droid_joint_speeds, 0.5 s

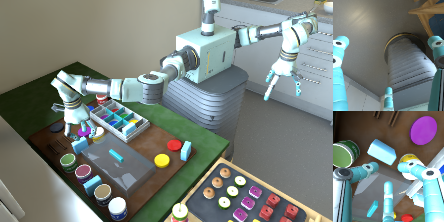R joints 111 51 69 77 36 121 -88, 73 -744 872, 0 2 -100, -9 100 2, 40, tips 0 -29 146, 24 14 146, -24 14 146. L joints 115 11 -89 88 -106 119 -51, 452 -12 946, 0 0 -100, 0 -100 0, 142, tips 0 82 147, 71 -41 147, -71 -41 147. Torso joints 161. Base. Camera 821 -921 1547, -60 48 -63, 64 77 -2

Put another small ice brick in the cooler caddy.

[0.00, 0.11, -0.01, -0.19, 0.05, 0.01, 0.10, 0.71, 0.000, -0.003, 0.002, 0.003, 0.002, 0.002, -0.002, 0.002, 0.002, 0.00, 0.00, 0.00, 0.00, 0.00, 0.00, 0.00, 0.00, 0.000, 0.000, 0.000, 0.000, 0.000, 0.000, 0.000, 0.000, 0.000, 0.000, 0.000, 0.000, 0.000]
